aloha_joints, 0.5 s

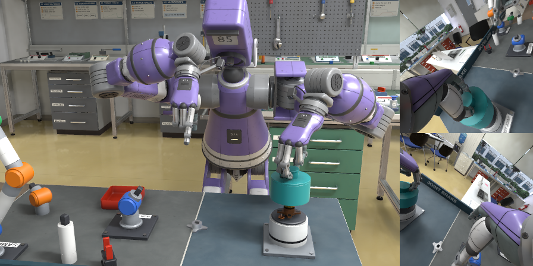R joints 140 36 -75 110 74 -97 70, 530 -80 251, 0 0 -100, 100 0 0, 72, tips 15 -12 123, 15 105 124, 6 44 75, -10 40 66. L joints 113 47 -53 98 77 -83 12, 589 166 185, 0 0 -100, -83 55 0, 28, tips 15 -26 124, 24 -69 125, 5 -69 124, -10 -41 57. Torso joints 306. Base. Camera 1545 90 558, -95 -14 -29, -14 99 -1
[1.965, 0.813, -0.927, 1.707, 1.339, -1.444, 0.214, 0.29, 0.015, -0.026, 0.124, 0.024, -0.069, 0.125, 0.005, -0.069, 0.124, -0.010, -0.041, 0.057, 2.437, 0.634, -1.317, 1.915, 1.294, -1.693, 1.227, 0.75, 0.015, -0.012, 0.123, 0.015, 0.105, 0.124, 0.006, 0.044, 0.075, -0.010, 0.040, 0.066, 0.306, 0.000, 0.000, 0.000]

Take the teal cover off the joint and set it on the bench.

[1.934, 0.973, -0.833, 2.014, 1.546, -1.489, 0.215, 0.14, 0.016, -0.043, 0.120, 0.023, -0.060, 0.123, 0.006, -0.062, 0.123, -0.010, -0.042, 0.056, 2.434, 0.635, -1.319, 1.917, 1.291, -1.690, 1.228, 0.75, 0.015, -0.012, 0.123, 0.015, 0.106, 0.124, 0.006, 0.044, 0.075, -0.010, 0.041, 0.066, 0.307, 0.000, 0.000, 0.000]
